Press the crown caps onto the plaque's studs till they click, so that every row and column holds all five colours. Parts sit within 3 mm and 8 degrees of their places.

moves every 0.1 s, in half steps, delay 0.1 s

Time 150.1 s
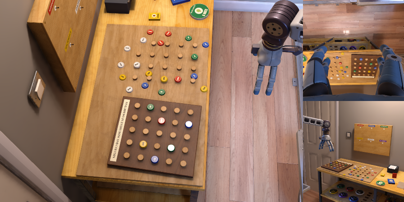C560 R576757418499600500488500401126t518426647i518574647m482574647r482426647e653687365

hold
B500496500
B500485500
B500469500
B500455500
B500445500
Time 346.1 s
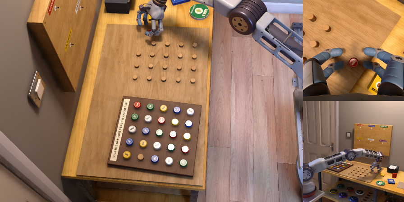C560 R476831527457587474449500586045t518469631i518531631m482531631r482469631e574764483

hold
R501514498i500498500m500498500r500502500
R501526498t500503500i500495500m500495500r500505500
R501528498t500507500i500492500m500492500r500508500
R500518500t500510500i500489500m500489500r500511500
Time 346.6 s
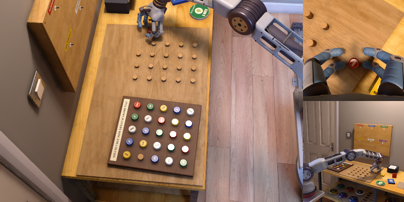C560 R476834527457586474449500586041t518471631i518528631m482529631r482472631e574764483

Rt500511500i500489500m500488500r500512500
R500506500t500509500i500495500m500495500r500505500
Ri500495500m500495500r500505500
Rt500494499i500497498m500496498r500504498
R500502500t500496497i500492495m500491495r500510495
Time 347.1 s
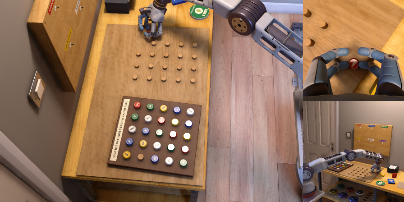C560 R476835527457587474449500586017t518484631i518517631m482520631r482480631e574765483

R500496500t500501496i500488493m500485492r500515492
R500484500t500506496i500489493m500484491r500517491
R501468498i500493497
R500460487t500502499i500498499
R499460477i500500501
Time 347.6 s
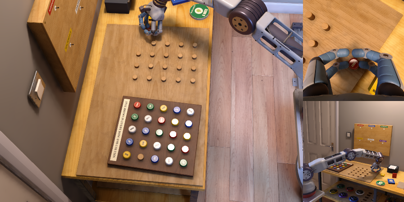C560 R476831527457587474449500586004t518485626i518504623m482520631r482480631e574764483

R497474482t500499501
R500490494
hold
hold
hold
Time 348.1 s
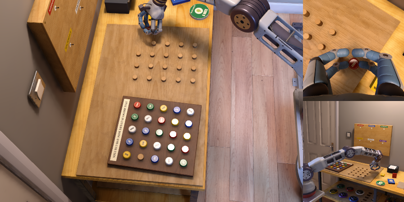C560 R476827524457586474449500586005t518484627i518505624m482520631r482480631e575758481

R498492480
R498482460
R495478434
R496484417t500500499
R495488400
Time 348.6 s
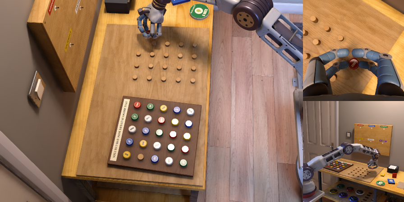C560 R475824514457586474449500586005t518484627i518505624m482520631r482480631e575749476

R495490392
R493496387
R494498389
R494500389
R494498389
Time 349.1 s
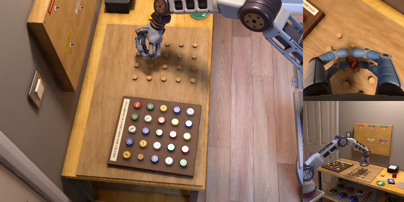C560 R473822486457586474449500586005t518484626i518505624m482520631r482480631e576732461

R494500389
R494500389
R494500389
R492498389
R491498391
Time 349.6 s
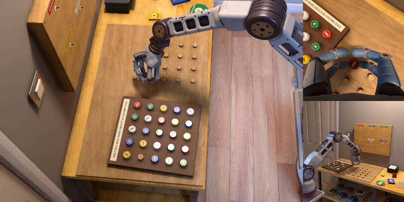C560 R472822456457586474449500586005t518484626i518505624m482520631r482480631e576723446

R494498389
R494500389
R494500389
R492500389
R494498389
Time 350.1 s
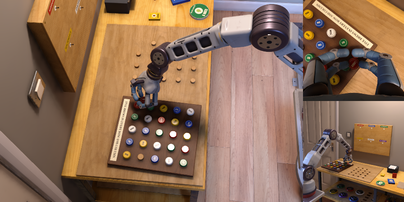C560 R470822427457586474449500586005t518484626i518505624m482520631r482480631e576719431

R494500389
R493498391
R494500389
R494500389
R492500389
